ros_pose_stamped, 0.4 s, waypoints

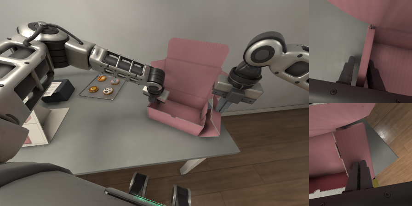R 413 -154 122, 0 -1 -100, -18 -98 1, 3. L 487 108 25, 41 7 -91, -18 -97 -16, 25. Base. Head 15 48. Camera 115 20 420, 65 17 -74, 25 -97 0
right_pose: {position: {x: 0.4131, y: -0.1538, z: 0.1223}, orientation: {x: 0.996, y: -0.090, z: 0.000, w: 0.003}}
right_gripper: {position: 0.0027}
left_pose: {position: {x: 0.4872, y: 0.1080, z: 0.0250}, orientation: {x: -0.972, y: 0.105, z: -0.202, w: 0.059}}
left_gripper: {position: 0.0255}
base: {forward: 0.0000, left: 0.0000, turn_left: 0.000}
head: {pan: 0.258, tilt: 0.830}

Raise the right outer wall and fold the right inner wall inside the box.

right_pose: {position: {x: 0.4198, y: -0.1236, z: 0.1111}, orientation: {x: 0.996, y: -0.090, z: 0.004, w: -0.001}}
right_gripper: {position: 0.0776}
left_pose: {position: {x: 0.4881, y: 0.1077, z: 0.0177}, orientation: {x: -0.971, y: 0.102, z: -0.208, w: 0.063}}
left_gripper: {position: 0.0254}
base: {forward: 0.0002, left: 0.0000, turn_left: 0.000}
